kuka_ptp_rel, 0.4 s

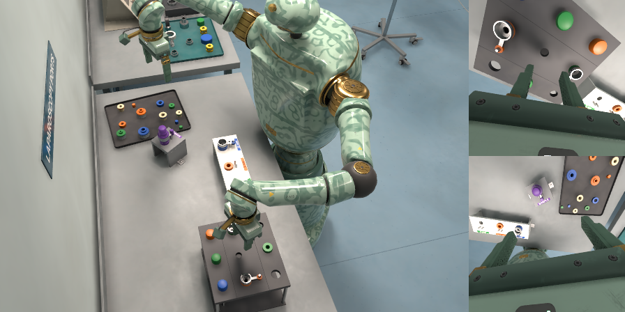R joints 135 43 -99 98 -107 127 -170, 463 -220 388, 0 0 -100, 0 -100 0, 110. L joints 105 53 -92 83 131 -113 -116, 553 347 208, 0 -1 -100, -8 -100 1, 45. Torso joints 285. Base. Camera 920 810 1254, -38 -52 -76, -80 59 0

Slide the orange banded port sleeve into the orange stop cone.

R: PTP_REL {A1 -0.02, A2 0.03, A3 0.01, A4 0.05, A5 0.00, A6 -0.02, A7 0.03}
L: PTP_REL {A1 -2.96, A2 -4.00, A3 3.41, A4 -21.84, A5 -2.56, A6 -1.14, A7 -14.22}
